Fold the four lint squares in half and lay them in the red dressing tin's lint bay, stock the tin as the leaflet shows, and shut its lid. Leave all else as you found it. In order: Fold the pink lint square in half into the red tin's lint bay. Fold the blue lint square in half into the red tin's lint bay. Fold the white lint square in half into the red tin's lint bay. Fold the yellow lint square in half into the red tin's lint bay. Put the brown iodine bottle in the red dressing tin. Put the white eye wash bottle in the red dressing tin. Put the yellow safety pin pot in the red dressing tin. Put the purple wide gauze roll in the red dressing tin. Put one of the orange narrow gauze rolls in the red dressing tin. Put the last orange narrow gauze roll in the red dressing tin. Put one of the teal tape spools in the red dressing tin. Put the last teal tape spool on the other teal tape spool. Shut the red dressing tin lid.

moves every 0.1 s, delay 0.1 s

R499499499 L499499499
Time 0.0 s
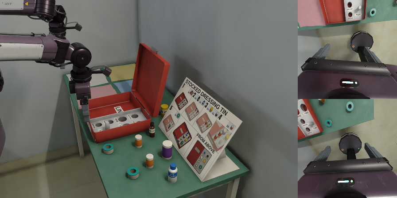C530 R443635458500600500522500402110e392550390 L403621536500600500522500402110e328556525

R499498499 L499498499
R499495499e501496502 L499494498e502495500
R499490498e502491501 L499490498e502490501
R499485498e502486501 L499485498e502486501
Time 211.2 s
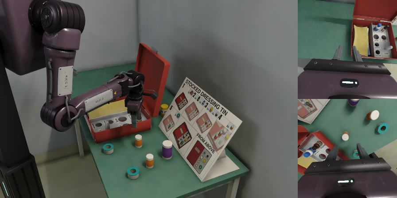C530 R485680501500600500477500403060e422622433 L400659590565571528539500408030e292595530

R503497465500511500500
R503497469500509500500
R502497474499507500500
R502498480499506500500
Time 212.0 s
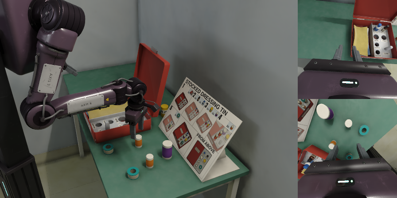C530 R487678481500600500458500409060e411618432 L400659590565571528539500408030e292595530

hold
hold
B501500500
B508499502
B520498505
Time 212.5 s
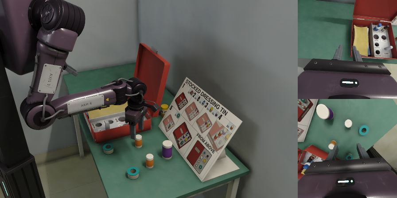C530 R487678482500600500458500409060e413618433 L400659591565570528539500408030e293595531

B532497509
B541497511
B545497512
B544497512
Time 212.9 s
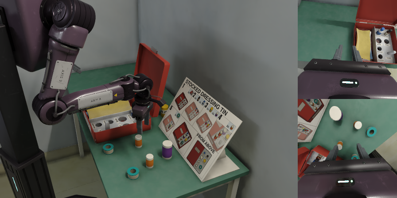C530 R497678495500600500461500408060e426618446 L407659602564570530542500409030e303595540

B536497510
R497498496 B524498507
B510499503
hold
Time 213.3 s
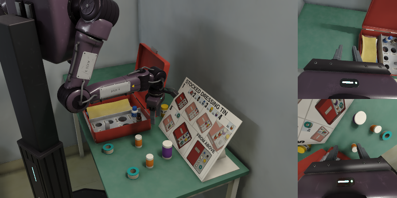C530 R507678509500600499463499407060e434618454 L415659613563571531544500410030e309594546

hold
hold
hold
hold
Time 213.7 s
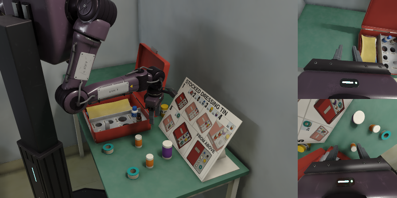C530 R506678507500600500463500407060e434618454 L413659611564570532544500410030e309595546

hold
hold
hold
L506496497500500500494
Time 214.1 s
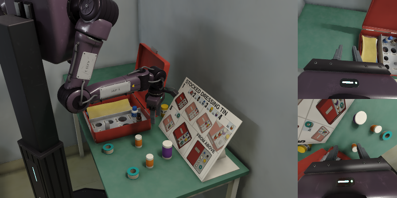C530 R507678508500600499463500407060e434618454 L414659612563571532544500410030e309595546

R500500499 L514494499
L522492499500501500500
L528490498
L530489497500501500500
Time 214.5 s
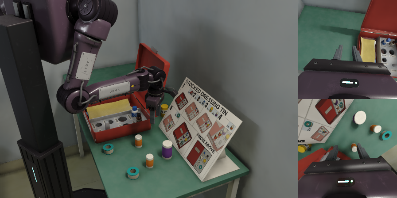C530 R506678508500600500463500407060e434618454 L421656612564571531544500410024e313599550

L529489497
L529488497500501500500
L529488497500501500500
L529489497500501500500
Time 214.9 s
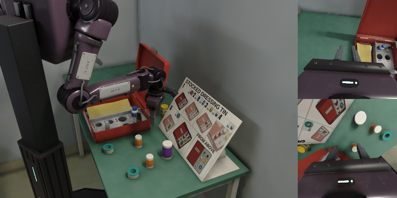C530 R507678508500600500463500407060e434618454 L434652611564571530543500410024e322606556

L529489497500501500500
L530488497
L530488497500501500500
L529489497500502500500
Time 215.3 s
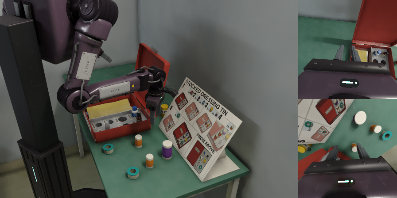C530 R507678508500600500463500407060e434618454 L448647611564571529542500409024e333613562

L529489498
L529491499
L530494502
L530497504
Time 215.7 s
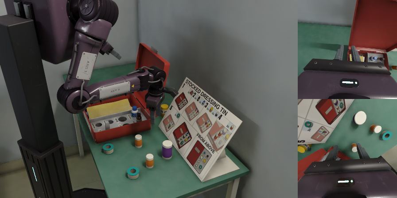C530 R507678508500600500463500407060e434618454 L461643610565571528540500408024e346617566

L529500506
L525501506
L521501505
L516500503
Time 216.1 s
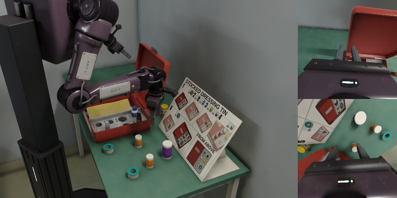C530 R507678508500600500463500407060e434618454 L474643613565571528540500408024e358619570

L510499502
L505499500
hold
hold
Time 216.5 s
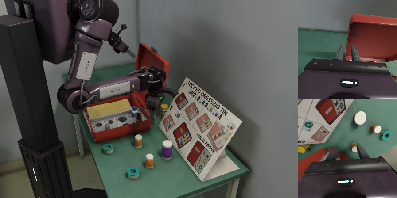C530 R507678508500600500463500407060e434618454 L478644614565571528540500408024e360619571

hold
hold
L498500500
L498500501
hold
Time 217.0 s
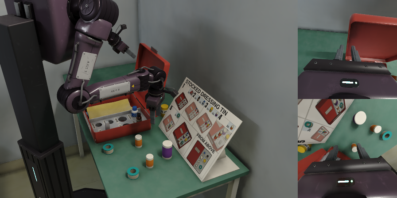C530 R507678508500600500463500407060e434618454 L478644615565571528540500408024e360619571

hold
L499499499
hold
L501499500
L504500501
L508501502500501500497
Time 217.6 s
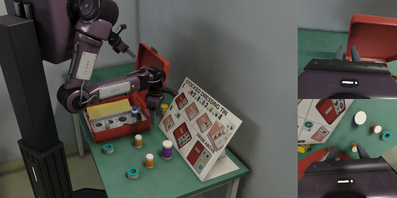C530 R507678508500600500463500407060e434618454 L478644615565571528540500408024e361619571

L511502504
L513503505
L514502505
L512502504500500500491
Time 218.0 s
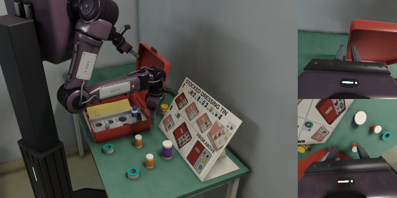C530 R507678508500600500463500407060e434618454 L484645618565571528539500408021e366618573

L507501503
L503500501
hold
hold
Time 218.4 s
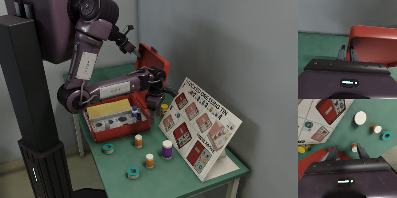C530 R507678508500600500463500407060e434618454 L487646619565571528539500408014e369618574

hold
hold
L499499499500500500486
hold
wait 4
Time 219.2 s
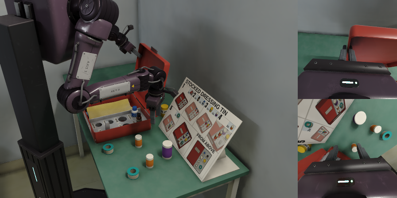C530 R507678508500600500463500407060e434618454 L487646618565571528539500408003e369618574

L499500500
hold
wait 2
L495499498501500498500
L489497496502500495500
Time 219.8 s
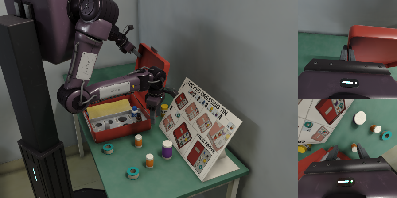C530 R507678508500600500463500407060e434618454 L486645618565570528540500408003e367618574

L482496493503500493500
L477496491504500491500
L475497490504500491500
L475498490504500492500
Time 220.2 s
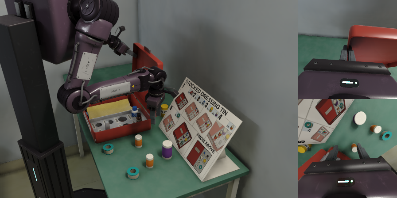C530 R507678508500600500463500407060e434618454 L478644615575558532540500408003e352618569

L478499491503500493500
L482500493503500495500
L487501495502500496500
L490501496501500498500
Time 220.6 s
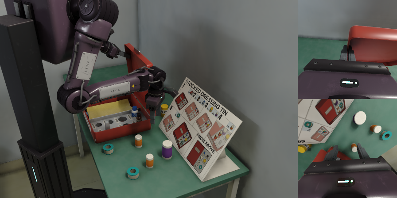C530 R507678508500600500463500407060e434618454 L470643611580549535540500408003e340615565

L494501498501500499500
hold
L499500500500500501500
hold
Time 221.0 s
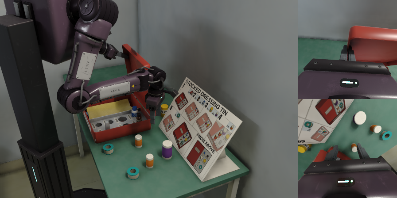C530 R507678508500600500463500407060e434618454 L469643611581547535540500408003e339615564

hold
L493500497501500499500
L487501494502500496500
L480502492503500493500
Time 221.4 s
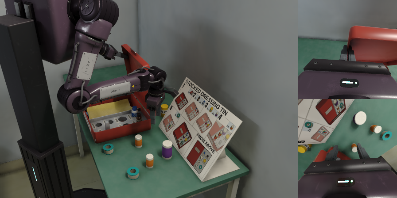C530 R507678508500600500463500407060e434618454 L467644610582544536540500408003e335614562

L476504490504500492500
L475505489504500491500
L476507490504500491500
L477508490504500491500
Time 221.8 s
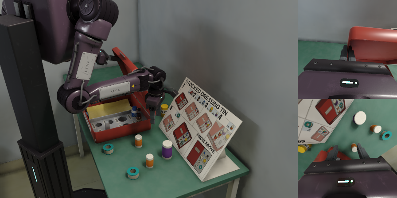C530 R507678508500600500463500407060e434618454 L456646605588528538540500408003e325609555

L477510490504500491500
L477511490504500491500
L478512490504500492500
L482512492503500493500
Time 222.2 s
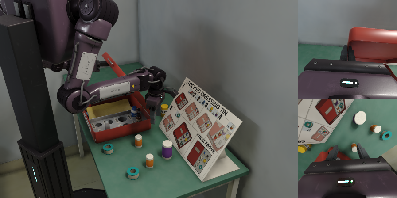C530 R507678508500600500463500407060e434618454 L446651601591512540540500408003e320606548

L485511493503500494500
L489509495502500496500
L493506496501500497500
L496503498
